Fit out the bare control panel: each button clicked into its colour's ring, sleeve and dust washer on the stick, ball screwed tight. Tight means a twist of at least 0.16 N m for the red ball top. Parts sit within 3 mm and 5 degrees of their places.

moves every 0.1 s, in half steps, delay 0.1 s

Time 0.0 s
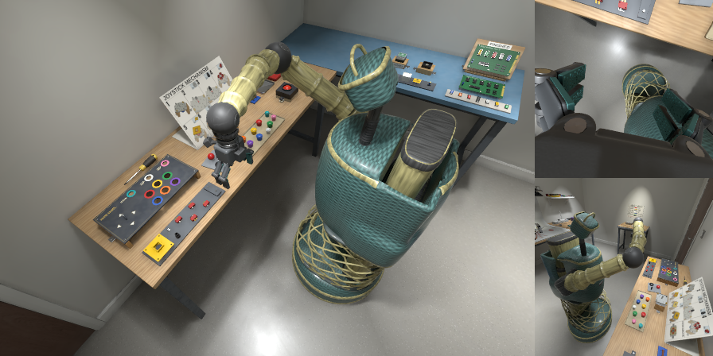C552 R464675394500600500557500582112e501638508

hold
B500500502
B500500507
B500500513
B500500520
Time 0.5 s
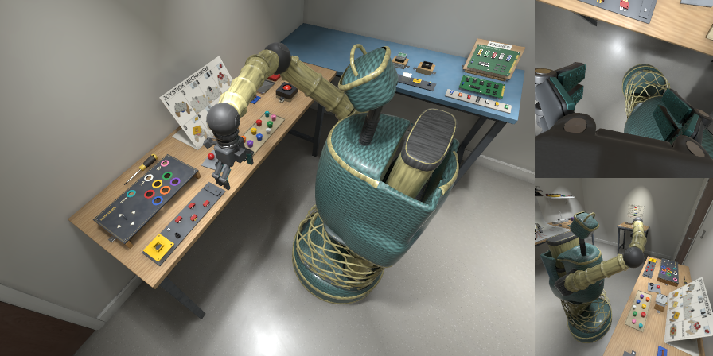C552 R465675392500600500556500583112e500638507

R500500498 B500500527
B500500534
B500500540
B500500546
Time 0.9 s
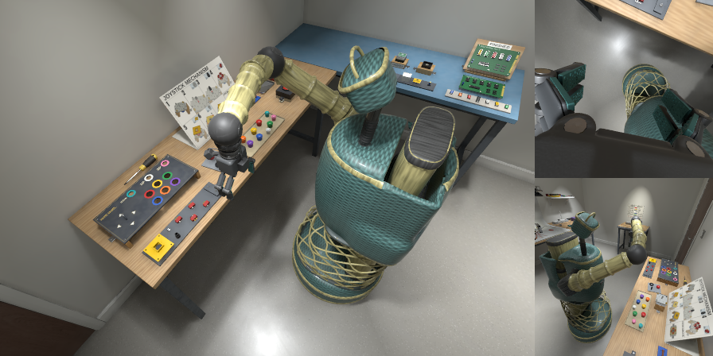C552 R468675381500600500548500588112e494638500

B500500551
R502500498 B500500557
B500500562
B500500566
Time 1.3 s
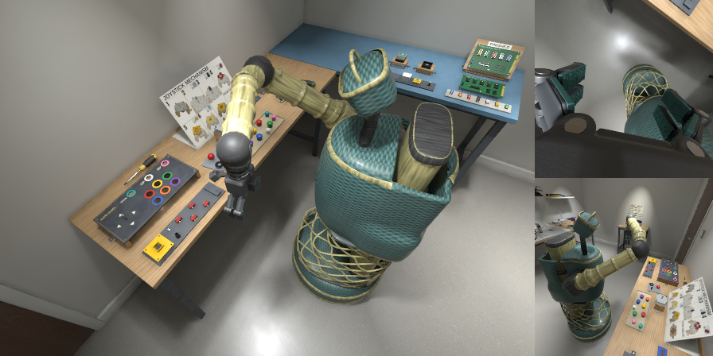C552 R476675362500600500534500594112e483638484

B500500569
B500500574
B500500577
B500500580
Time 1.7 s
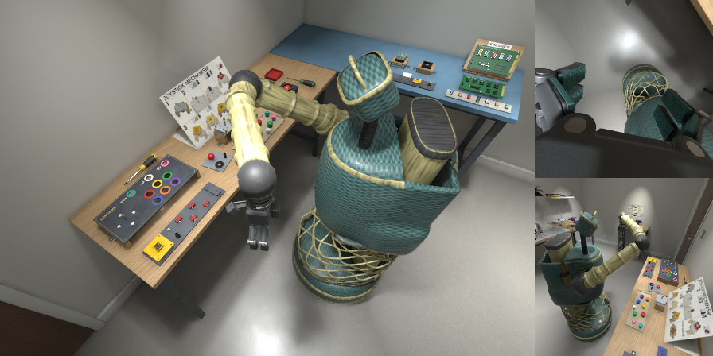C552 R492675339500600501513499599112e473638461

B500500583
B500500583
B500500584
B500500586
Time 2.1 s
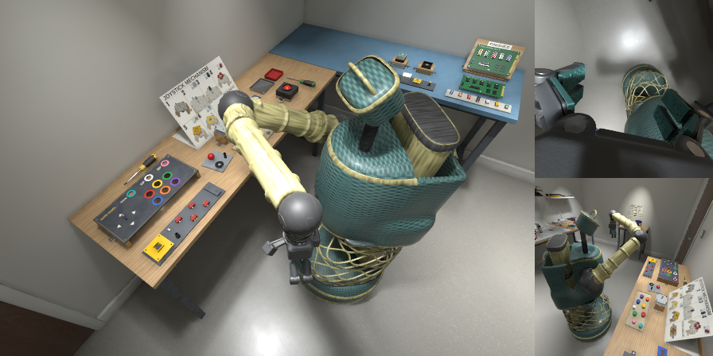C552 R515675318500600501488499599112e467638431

R502500498 B500500585
B500500584
B500500582
B500500581
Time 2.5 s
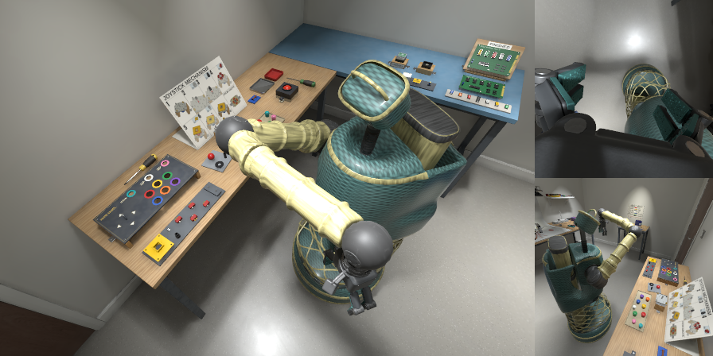C552 R545675302500600501463499593112e469638400

B500500578
B500500577
B500500572
B500500569
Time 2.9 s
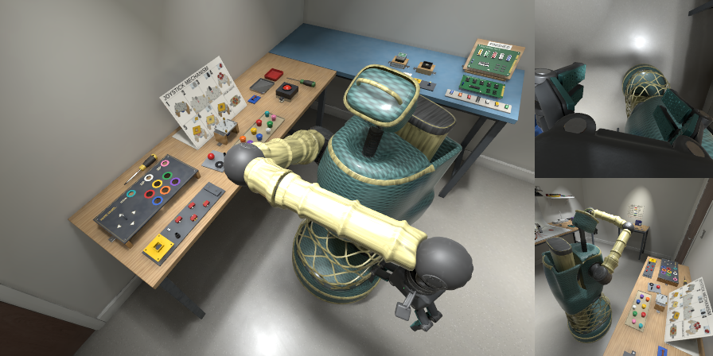C552 R574675295500600500442499582112e478638372

B500500564
R498500502 B500500561
B500500556
B500500549
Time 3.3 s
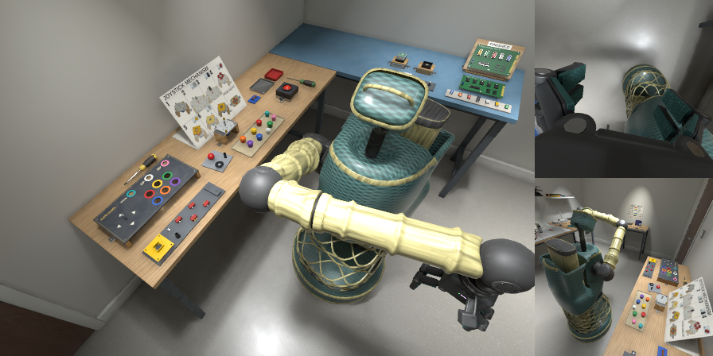C552 R599675295499600500428499569112e490638351

B500500543
B500500538
B500500532
B500500525
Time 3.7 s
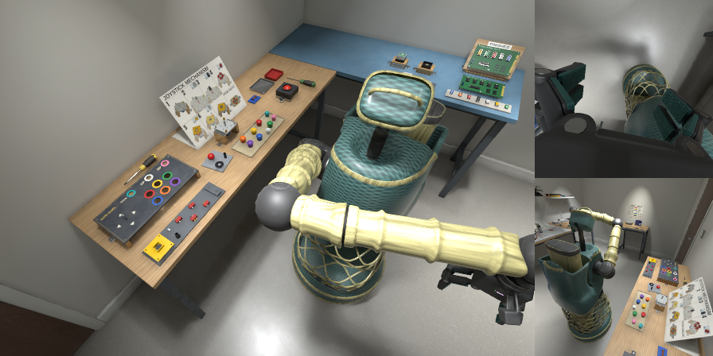C552 R615675297499600500419499559112e501638338

R498498500 B500500518
B500500512
R498500498
B506500501
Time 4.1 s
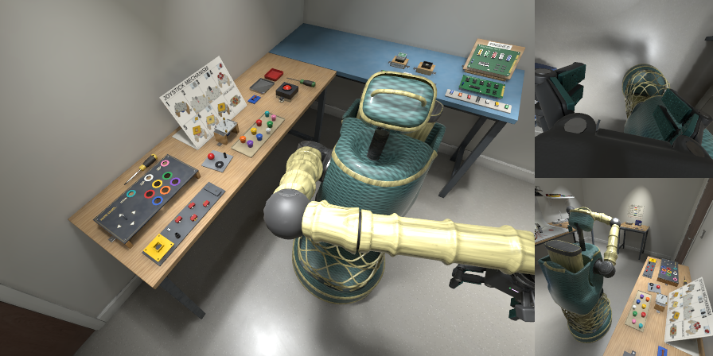C552 R621675298499600500417499555112e506638333

B517500499
B529500499
B541500499
B551500499
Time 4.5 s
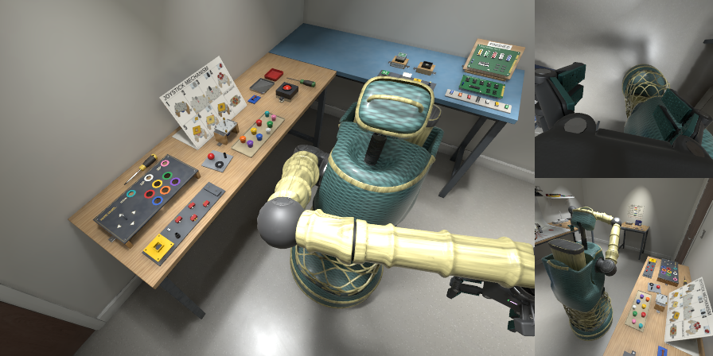C552 R616675291499600500417500555112e502638327

R498500498 B557500499
B561500499
B564500499
B562500499
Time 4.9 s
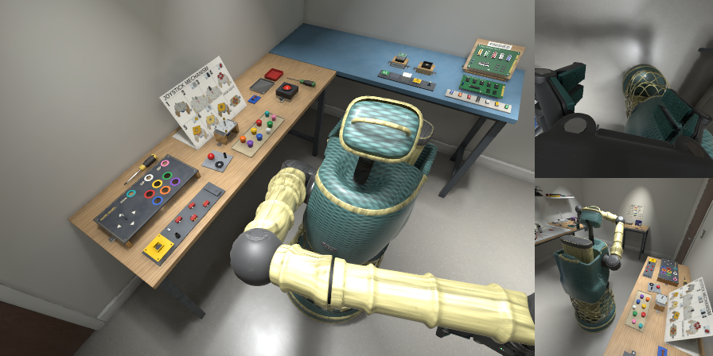C552 R601675270500600500417500555112e489638307

B557500499
B550500499
B541500499
B528500499
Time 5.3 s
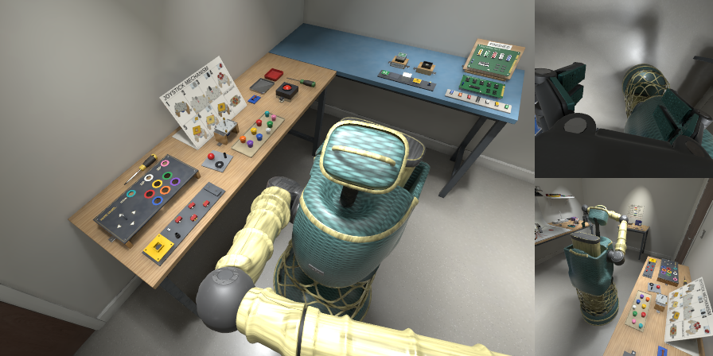C552 R588675250500600500417500556112e475638287

B516500500
B505500498
B500500493
B499500486
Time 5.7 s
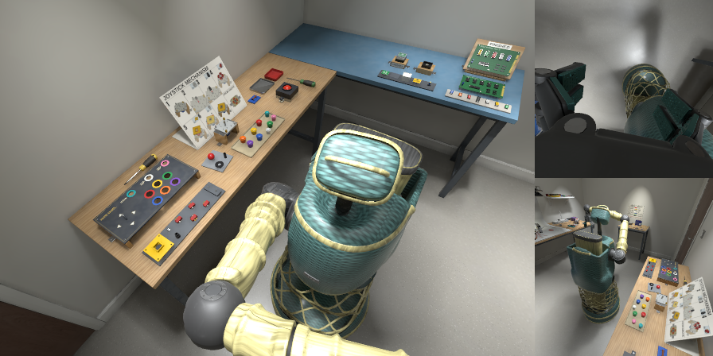C552 R584675245500600500417499556112e470638280

B499500478
B500500470
B500500463
R498500500 B499500456
